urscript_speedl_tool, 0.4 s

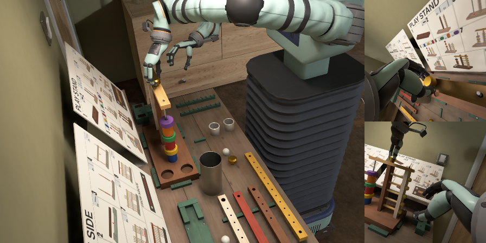R -73 672 1137, -27 70 -66, -85 -50 -19, 46, tips 12 10 105, 18 69 105, 4 68 105. L -137 577 904, 1 100 0, 41 0 91, 25, tips 13 -19 104, 18 -57 105, 4 -56 105. Base. Camera 882, -6 64 77, 100 9 0

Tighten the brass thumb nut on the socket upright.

speedl(in_tool([0.001, 0.000, 0.001, 0.00, 0.00, 0.00]), a=5) # right
rq_move(109) # right
set_thumb([0.000, 0.000, 0.000]) # right
set_index([0.000, 0.000, 0.000]) # right
set_middle([0.000, 0.000, 0.000]) # right
speedl(in_tool([-0.002, -0.001, 0.000, 0.02, 0.01, 1.80]), a=5) # left
rq_move(237) # left
set_thumb([0.001, -0.043, -0.010]) # left
set_index([-0.003, 0.017, -0.007]) # left
set_middle([0.000, 0.007, -0.005]) # left
set_base([0.000, 0.000, 0.000])
